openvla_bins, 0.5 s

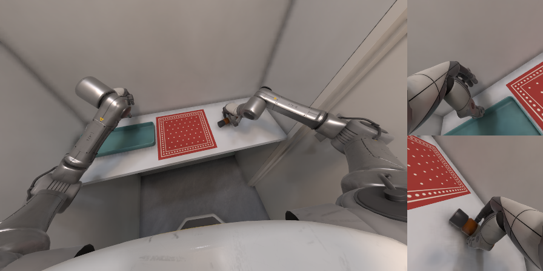R 141 -91 788, 4 44 90, -57 -73 38, 20, tips 14 23 134, 16 73 135, 6 47 78, -11 43 70. L -352 -129 654, -3 49 87, 24 85 -47, 61, tips 12 -12 134, 25 -89 136, 7 -90 135, -11 -90 131. Camera 598, 0 -60 -80

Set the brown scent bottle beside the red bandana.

105 102 82 129 144 150 11 130 136 124 129 122 125 128 128 125 128 128 124 128 128 128 128 128 128 151 128 128 128 128 128 128 128 128 128 128 128 128
